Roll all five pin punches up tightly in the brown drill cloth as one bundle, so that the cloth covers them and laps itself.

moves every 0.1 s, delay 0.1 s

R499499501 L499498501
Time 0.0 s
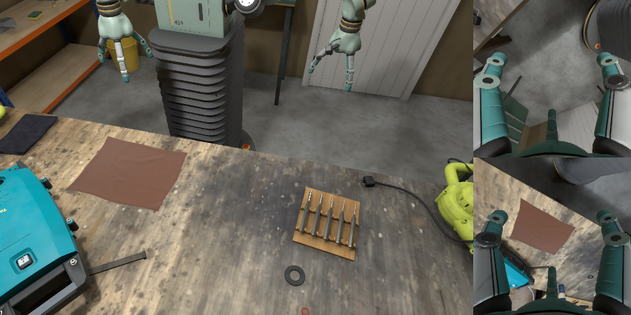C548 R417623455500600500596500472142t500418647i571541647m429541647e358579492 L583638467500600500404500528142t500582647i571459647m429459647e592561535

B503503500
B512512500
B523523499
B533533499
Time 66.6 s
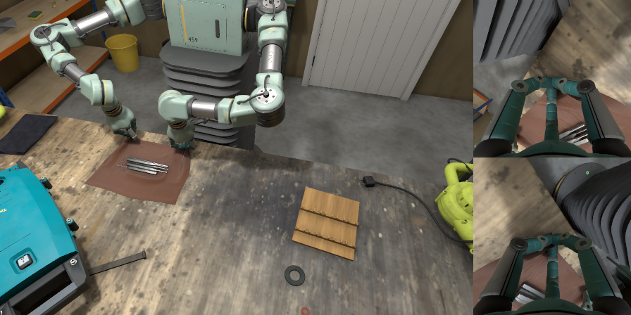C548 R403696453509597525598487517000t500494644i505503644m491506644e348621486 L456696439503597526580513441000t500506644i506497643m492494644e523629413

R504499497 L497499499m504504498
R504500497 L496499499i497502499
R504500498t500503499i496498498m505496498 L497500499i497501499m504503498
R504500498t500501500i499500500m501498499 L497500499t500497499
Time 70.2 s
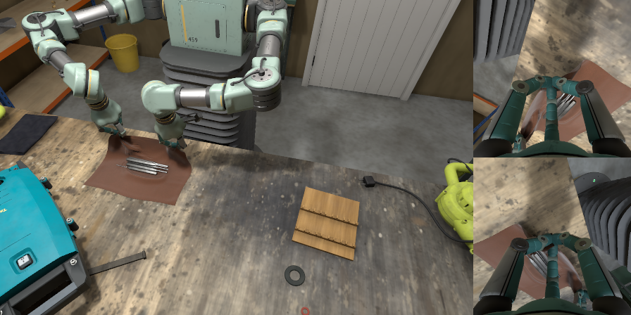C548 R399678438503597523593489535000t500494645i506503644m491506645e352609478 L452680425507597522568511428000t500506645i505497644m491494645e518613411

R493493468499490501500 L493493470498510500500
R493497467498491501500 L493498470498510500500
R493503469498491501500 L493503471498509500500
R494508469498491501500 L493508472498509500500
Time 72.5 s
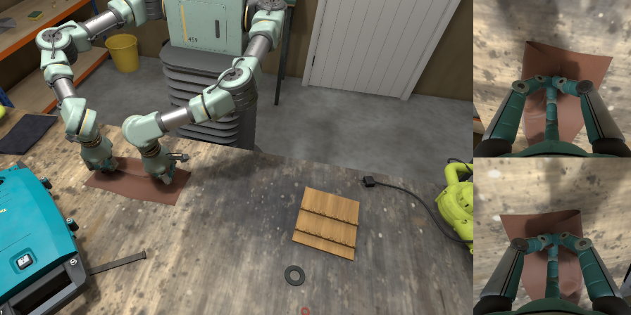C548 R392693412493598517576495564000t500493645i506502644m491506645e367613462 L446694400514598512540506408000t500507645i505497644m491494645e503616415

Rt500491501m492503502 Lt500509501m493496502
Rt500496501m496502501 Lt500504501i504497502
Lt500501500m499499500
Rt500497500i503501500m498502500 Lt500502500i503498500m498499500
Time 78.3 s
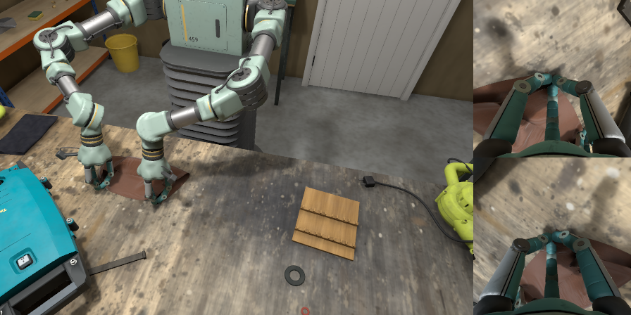C548 R391695394492594466521535591000t500492648i509502648m493503648e359618470 L439695381493594466478465409001t500508647i509498648m493497648e508615413

Rt500513493i483493491m515492491 Lt500495499i495500499m504501499
Rt500520487i473487481m525486481 Lt500489493i483507491m515508491
Rt500526482i466483473m532482473 Lt500480487i473513482m525514482
Lt500474481i466517472m532518472
R500502501 Lt500474482i467516473
R499498501 L503498501
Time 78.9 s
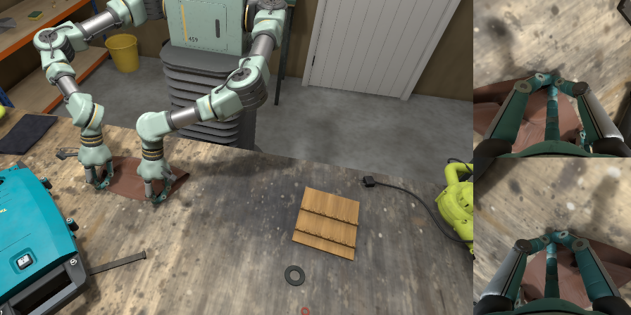C548 R391695394492594466521534591000t500495647i508502648m494503648e360618470 L439695381492594466478465409000t500505647i508498647m494497648e508615413

R498494502 L504495501t500475483
R496490504 L507490502
R495487506 L509487502
R496488506 L508488503
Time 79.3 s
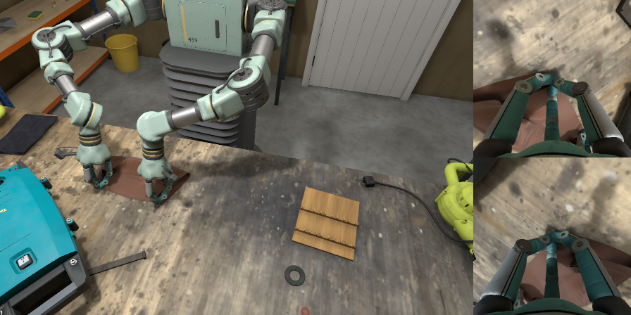C548 R390694394492594467521534592000t500495647i508502648m494503648e359617470 L440694381493594467478466409000t500505647i508499647m494496648e509614413

hold
hold
hold
hold
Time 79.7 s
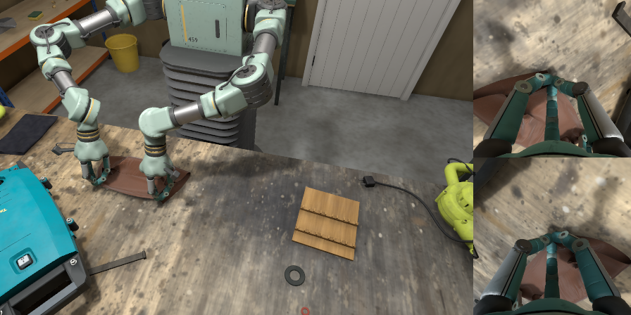C548 R389692396492594467521534592000t500495647i508502648m494503648e357615472 L441692382493594466478466409000t500505647i508499647m494496648e511612412

L501499501
hold
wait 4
R501494504500501500500 L502493503501499500500
R502488507501502500500 L503487506501497500500
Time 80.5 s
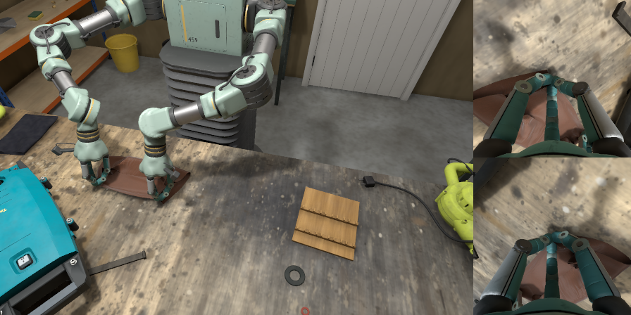C548 R389692396492594467521534592000t500495647i508502648m494503648e357615472 L441692381493594466478466409000t500505647i508499647m494496648e511612412

R503480512502504500500 L505478512502496500500
R504475516502505500500e496481503 L506474517502495500500
R505473520503506499500 L508471521503494499500
R506473523503506499500 L508472524503493499500
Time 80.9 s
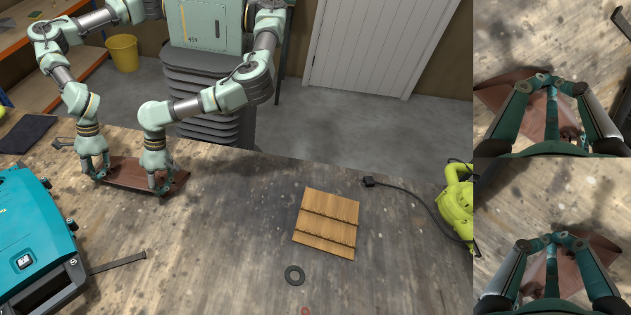C548 R390687399491594468525533591000t500495647i508502648m494503648e356612473 L442687385494595468481467407000t500505647i508499647m494496648e513608412

R507476526504507499500 L509475526503493499500
R507479528503507500500 L509478529503494499500
R508484530503506500500 L509483531503494499500
R509488531503506500500 L509487533503494499500
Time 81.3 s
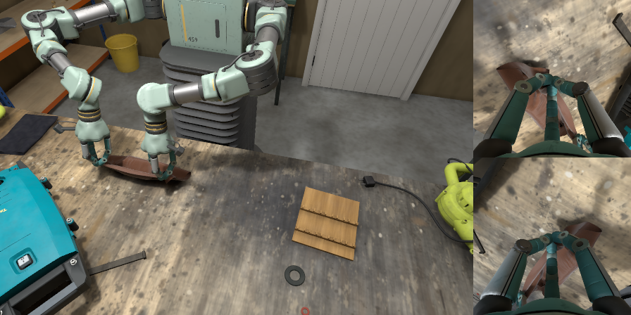C548 R392679407490596473532529590000t500495647i508502648m494503648e354605475 L445678393497596471489471405000t500505647i508498647m494496648e514601412

R510494532504506500500 L509493535503494498500
R510498532504506500500 L510498535503494498500
R510505532504506500500 L510505535504494498500
R509509531503506500500 L509510533503494499500
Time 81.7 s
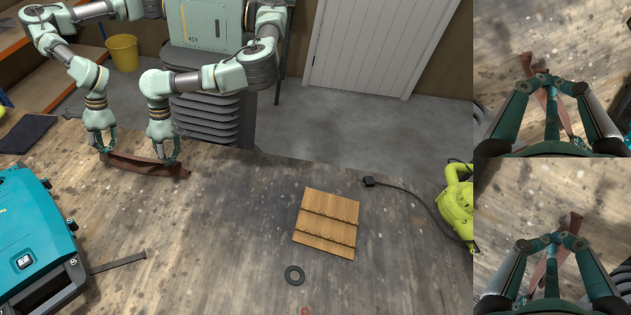C548 R394677417488597477538526589000t500495647i508502648m494503648e352603478 L448675404501596474495474404000t500505647i508498647m494496648e514598412

R509515529503506500500 L508516531503494499500
R508519527504506500500 L508521528503494499500
R507523523504506500500 L507525525504494498500
R506525520504506500500 L506527521503494498500
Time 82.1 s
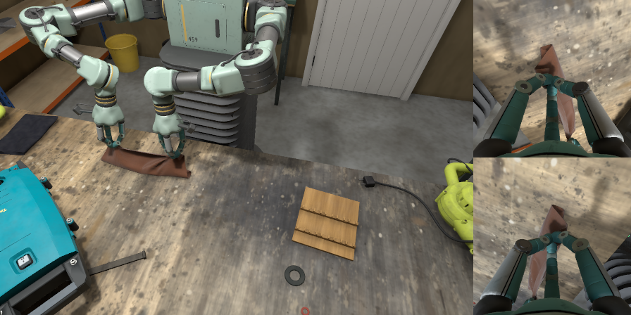C548 R397681427487597481545523587000t500495647i508502648m494503648e351606479 L451680415504597477501477403000t500505647i508498647m494497648e513602412

R505525514503506500500 L505527515503494498500
R503523508503505500500 L504525509502495499500
R502518502502504500500 L502519503502496499500
R501512498 L501514499
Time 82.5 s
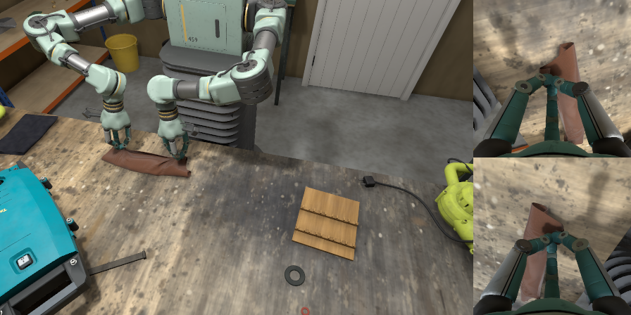C548 R398690433486598486550519584000t500495647i508502648m494503648e352611479 L452690421508598481508481402000t500505647i508498647m494497648e511609412

R501506498
R500502499500501500500 L501503499500499500500
hold
L501499501
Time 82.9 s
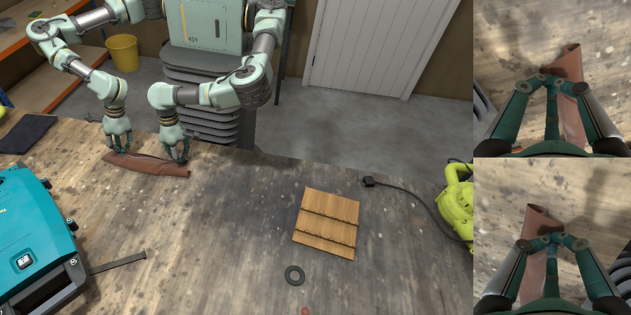C548 R398694432486598488552518583000t500495647i508502648m494503648e352614478 L452694420508598482509482402000t500505647i508498647m494497648e511612412

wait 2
Rt500522485i470485476m528484476 Lt500478485i471514477m528517476
Rt500508493i484493488m515492488 Lt500492493i484506489m514508488
Rt500493498i501503497m497502497 Lt500507498i501496497m497498497
Rt500487500i508507499m491506499 Lt500513500i507492499m491494499
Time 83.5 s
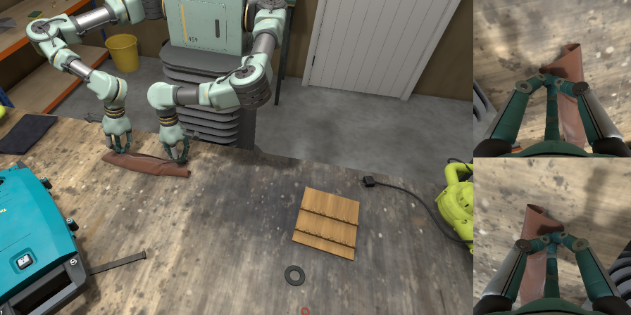C548 R398694432486598488553518583000t500495647i508502648m494503648e352614478 L452694420509598482510482402000t500505647i508499647m494497648e511612412

Rt500486501i509509500m490508500 Lt500513501i508491500m490493500
Rt500492501 Lt500508501i508493501m491494501
Ri503502500m496503500 Li504498500m496498500
Rm499500500 Li501500500
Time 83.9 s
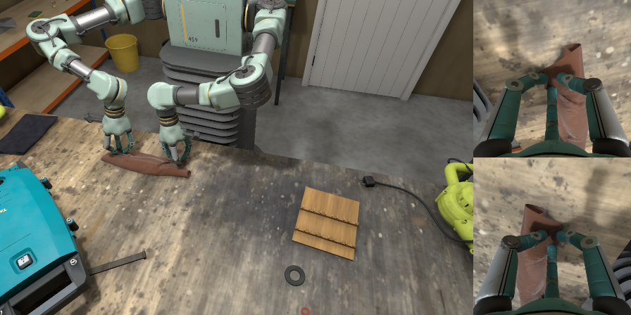C548 R398694432486598488553518583020t500481646i515509646m485509646e352614478 L452694420509598482510482402020t500518647i515491646m485491646e511612412

R502498503t500493500i506503500m494503500 L501498503t500508500i506497500m494497500
R503496507 L503497507
R504493512 L504494512
R504490518 L507490517
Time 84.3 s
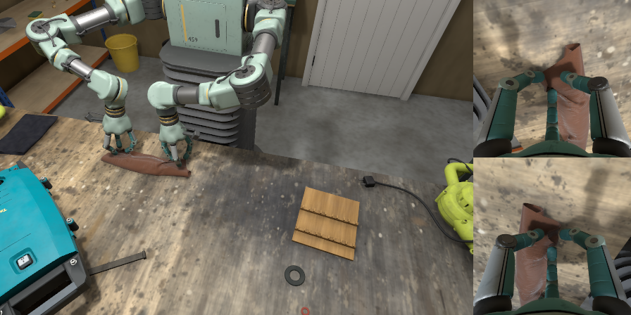C548 R399693433486598488553518583032t500476646i520512646m479512646e352614478 L452693421509598482510482402032t500525646i521488646m479489646e511612412

R502482522t500499500 L510481519
R498471524e490481513 L515471519
R494459525e487473517 L519460519
R491451526 L523452519
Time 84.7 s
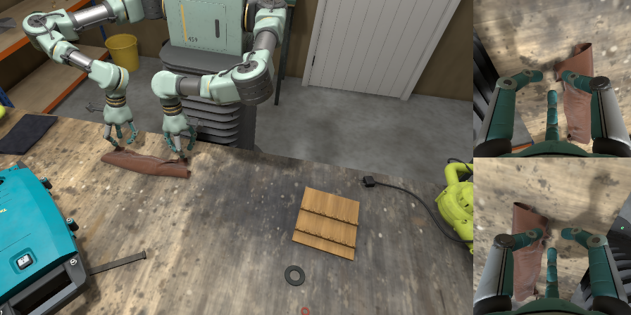C548 R399687440486598487553518583035t500474646i522513646m478513646e350611481 L456687427508598482510481402036t500526646i522487646m478488646e512609412

R491451527 L523451518
R492455524 L521455517
R494464520 L516464513
R496475514 L512475510
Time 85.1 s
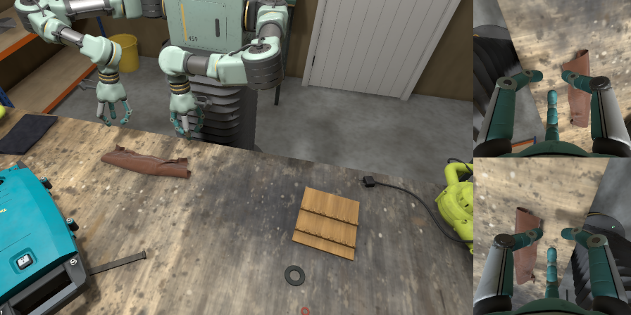C548 R395671449486598487553518583035t500474646i522513646m478513646e345601490 L463671433508598482510481402036t500526646i522487646m478487646e517598411

R498485508 L507485505
R500492504 L504492503
hold
R501498501
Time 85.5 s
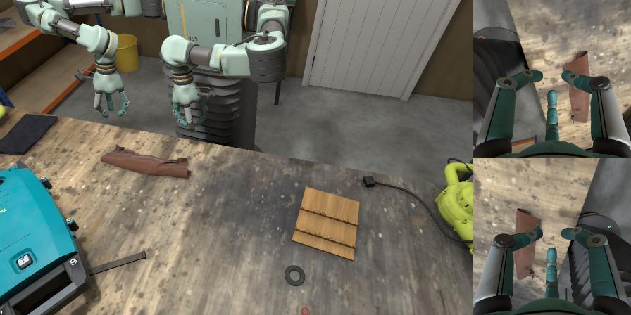C548 R394666451486598488553518583035t500474646i522513646m478513646e343597493 L465666435508598482510481402036t500526646i522487646m478487646e519593412

hold
hold
hold
hold
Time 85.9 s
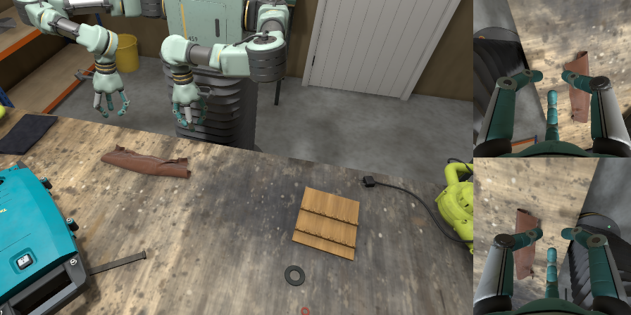C548 R394666451486598488553518583035t500474646i522513646m478513646e343597493 L465666435509598482510482402036t500526646i522487646m478487646e519593412

hold
hold
hold
hold
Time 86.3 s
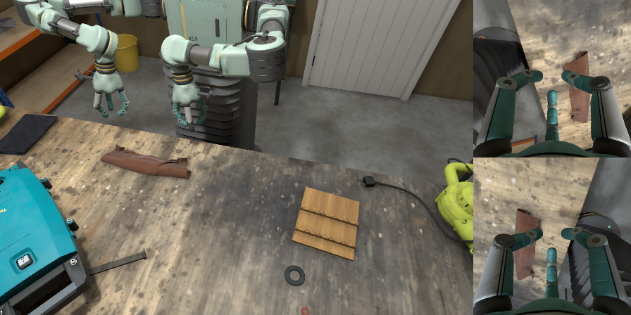C548 R394666451486598488553518583035t500474646i522513646m478513646e343597493 L465666435509598482510482402036t500526646i522487646m478487646e519593412

done
